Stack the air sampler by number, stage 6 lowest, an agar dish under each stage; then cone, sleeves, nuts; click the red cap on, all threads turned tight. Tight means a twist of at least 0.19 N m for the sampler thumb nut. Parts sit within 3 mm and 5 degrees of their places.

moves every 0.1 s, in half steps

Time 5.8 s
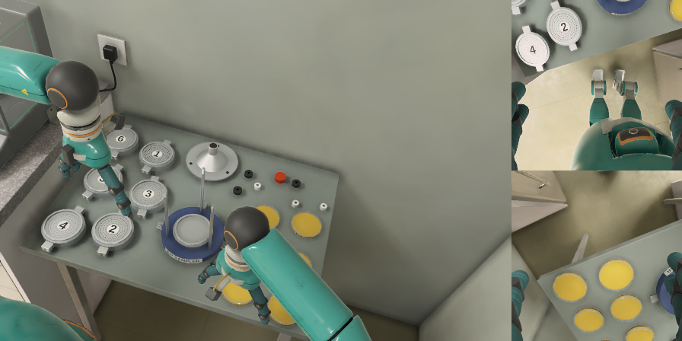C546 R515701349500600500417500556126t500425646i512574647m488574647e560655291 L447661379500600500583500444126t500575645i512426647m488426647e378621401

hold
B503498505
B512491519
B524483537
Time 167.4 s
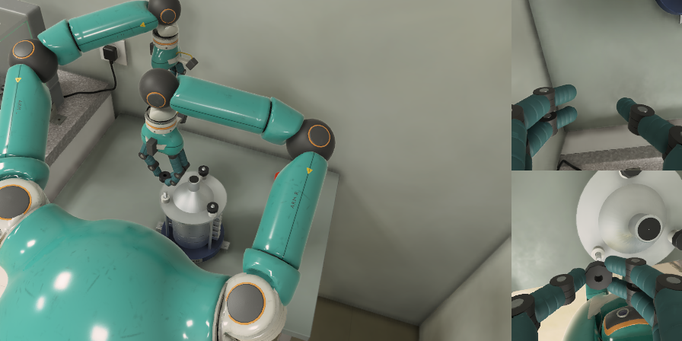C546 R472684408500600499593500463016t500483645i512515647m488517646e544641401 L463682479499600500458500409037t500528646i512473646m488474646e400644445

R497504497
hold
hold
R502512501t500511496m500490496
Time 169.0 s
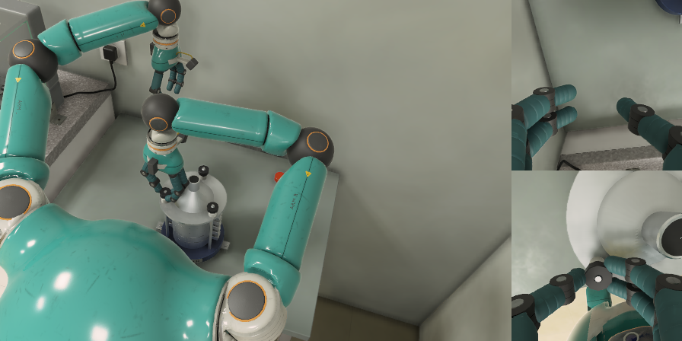C546 R472697408500600499589500453016t500482645i512515646m488516646e546648403 L463682479499600500458500409037t500528646i512473646m488474646e400644445

R500506500502586496500e497474492
R499506502504606495500
R500504500504616495500e492462488
R500504500503620497500
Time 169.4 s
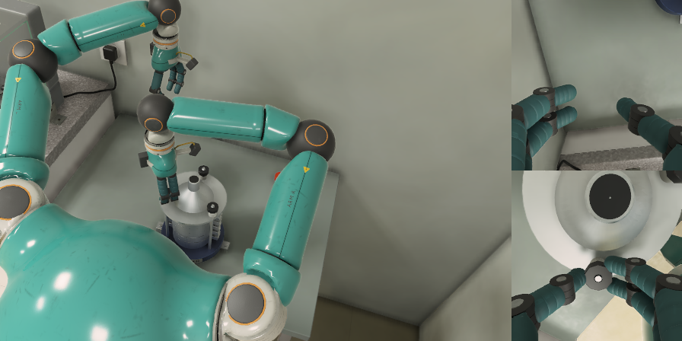C546 R472697408503600500531499405016t500482645i512515646m488516645e545642401 L463682478499600500458500409037t500528646i512473646m488474646e400644445

R502504501504620500500e498464484
R502504501504620502500
R502504501506618501500e497464481
R502504501504620500500
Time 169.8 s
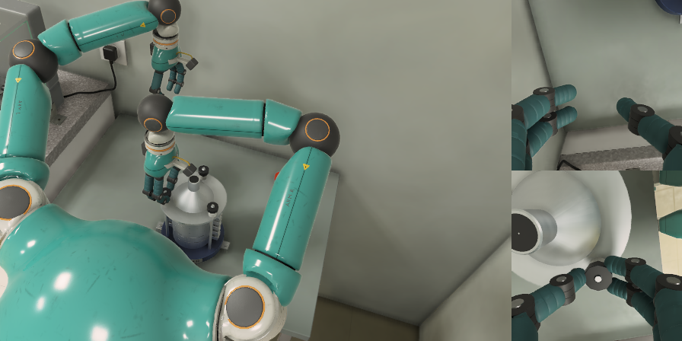C546 R472697408504600500448502415016t500482645i512515646m488516645e544634398 L463682478499600500458500409037t500528646i512473646m488474646e400644445

R502504501504620500500e493464481
R502504501504620500500
R500504500506618501500e493460477
R500504500506618501500
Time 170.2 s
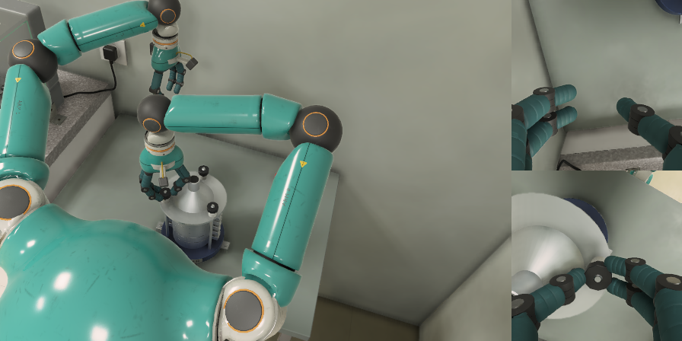C546 R472697407503600500401503485016t500482645i512515646m488516645e543626393 L463682478499600500458500409037t500528646i512473646m488474646e400644445

R500504500504620500500e487460475
R500504500504620502500
R500504500506620501500e484460473
R500504500504618500500
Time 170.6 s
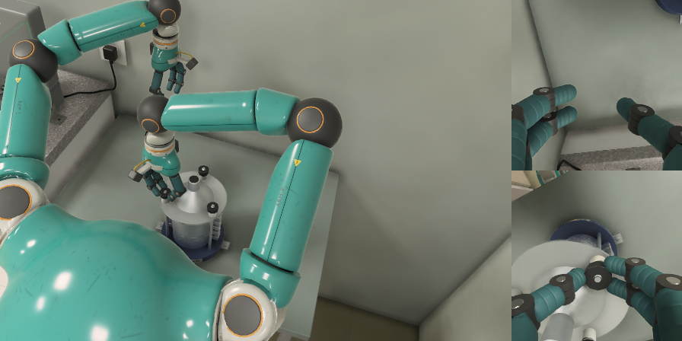C546 R472697407503600501424502565016t500482645i512515646m488516645e540618388 L463682478499600500458500409037t500528646i512473646m488474646e400644445

R500504500504618500500e486476483
R500504500504616502500e493490492
R500504500504614502500e498498499
R500504500504614500500e498502504
